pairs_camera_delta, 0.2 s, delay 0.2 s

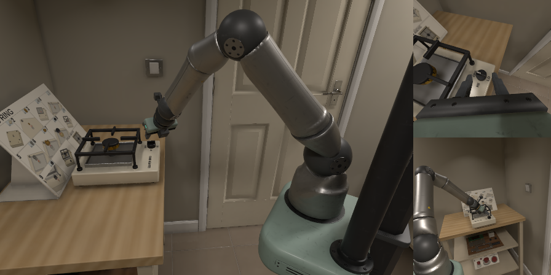R -202 -12 1023, -39 37 84, 85 -22 49, 45. Base. Camera 582, 4 -89 -45

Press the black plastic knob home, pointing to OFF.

position x=+27 y=-36 z=-37 rotation rx=-6.3 ry=-6.5 rz=-8.5 grip=+35 | base forward=+0 left=+0 turn_left=+0.0
